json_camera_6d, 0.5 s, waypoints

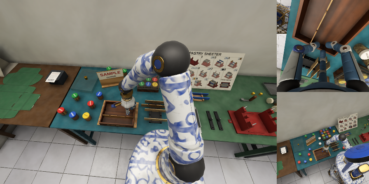R -64 119 790, 0 59 81, 7 -81 59, 19, tips 0 -18 147, 15 9 146, -15 9 147. Base. Camera 795, 0 -58 -81
{"arm": {"position": [-0.064, 0.119, 0.790], "rotation": [-0.997, -0.057, 0.044, 0.072, -0.806, 0.588], "gripper": 0.019, "thumb": [0.000, -0.018, 0.147], "index": [0.015, 0.009, 0.146], "middle": [-0.015, 0.009, 0.147]}, "base": [0.000, 0.000, 0.000]}

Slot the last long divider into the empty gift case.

{"arm": {"position": [0.132, 0.077, 0.832], "rotation": [-0.997, -0.066, 0.049, 0.082, -0.809, 0.582], "gripper": 0.020, "thumb": [0.000, -0.019, 0.147], "index": [0.014, 0.009, 0.146], "middle": [-0.015, 0.009, 0.146]}, "base": [0.000, 0.000, 0.000]}
